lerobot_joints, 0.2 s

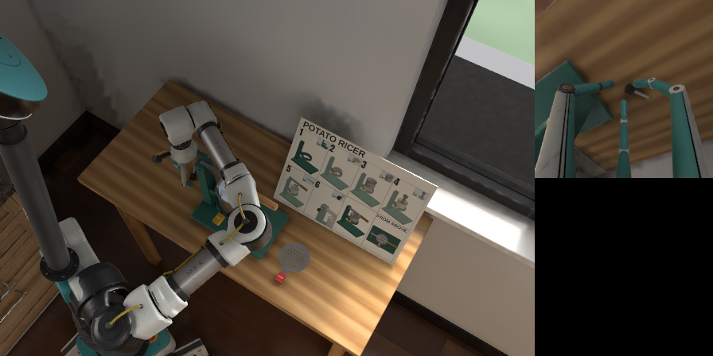R joints 112 4 -89 87 -79 92 -148, 470 159 41, 0 0 -100, 63 77 0, 42, tips 0 -27 199, 24 14 199, -24 14 199. Torso joints 205. Base. Camera 204 -647 1500, 28 40 -88, 81 -59 -1
{"j1.pos": 112.0, "j2.pos": 3.8, "j3.pos": -89.3, "j4.pos": 86.6, "j5.pos": -79.4, "j6.pos": 92.3, "j7.pos": -147.7, "grip.pos": 24, "thumb_x.pos": 0.0, "thumb_y.pos": -26.9, "thumb_z.pos": 198.9, "index_x.pos": 23.5, "index_y.pos": 13.8, "index_z.pos": 199.2, "middle_x.pos": -23.6, "middle_y.pos": 13.9, "middle_z.pos": 199.0, "t1.pos": 205.1, "forward.pos": 0.0, "left.pos": 0.0, "turn_left.pos": 0.0}

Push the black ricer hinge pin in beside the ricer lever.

{"j1.pos": 111.9, "j2.pos": 2.2, "j3.pos": -90.1, "j4.pos": 83.7, "j5.pos": -79.4, "j6.pos": 91.8, "j7.pos": -150.6, "grip.pos": 24, "thumb_x.pos": 0.0, "thumb_y.pos": -26.9, "thumb_z.pos": 198.9, "index_x.pos": 24.2, "index_y.pos": 14.1, "index_z.pos": 199.1, "middle_x.pos": -24.0, "middle_y.pos": 14.1, "middle_z.pos": 198.9, "t1.pos": 205.0, "forward.pos": 0.0, "left.pos": 0.0, "turn_left.pos": 0.0}
